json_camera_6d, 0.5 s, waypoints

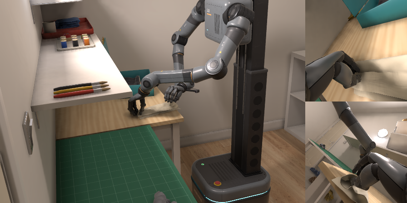R 110 2 1995, -41 84 -35, -41 -51 -76, 14, tips 17 32 123, 25 62 125, 6 63 124, -14 61 121. L -78 60 1926, 10 93 36, 86 9 -49, 8, tips 17 -36 122, 25 -60 124, 6 -62 124, -14 -59 121. Base. Camera 1581, -6 -92 -38
{"right": {"position": [0.110, 0.002, 1.995], "rotation": [0.814, 0.171, -0.555, -0.408, -0.511, -0.756], "gripper": 0.014, "thumb": [0.017, 0.032, 0.123], "index": [0.025, 0.062, 0.125], "middle": [0.006, 0.063, 0.124], "ring": [-0.014, 0.061, 0.121]}, "left": {"position": [-0.078, 0.060, 1.926], "rotation": [0.492, -0.359, 0.793, 0.865, 0.094, -0.494], "gripper": 0.008, "thumb": [0.017, -0.036, 0.122], "index": [0.025, -0.060, 0.124], "middle": [0.006, -0.062, 0.124], "ring": [-0.014, -0.059, 0.121]}, "base": [0.000, 0.000, 0.000]}

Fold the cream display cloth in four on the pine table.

{"right": {"position": [0.112, 0.004, 1.999], "rotation": [0.814, 0.170, -0.555, -0.409, -0.511, -0.756], "gripper": 0.003, "thumb": [0.017, 0.036, 0.124], "index": [0.024, 0.057, 0.125], "middle": [0.006, 0.058, 0.124], "ring": [-0.014, 0.056, 0.121]}, "left": {"position": [-0.078, 0.060, 1.926], "rotation": [0.492, -0.359, 0.793, 0.864, 0.094, -0.494], "gripper": 0.000, "thumb": [0.019, -0.053, 0.118], "index": [0.023, -0.046, 0.121], "middle": [0.006, -0.052, 0.123], "ring": [-0.013, -0.051, 0.121]}, "base": [0.000, 0.000, 0.000]}
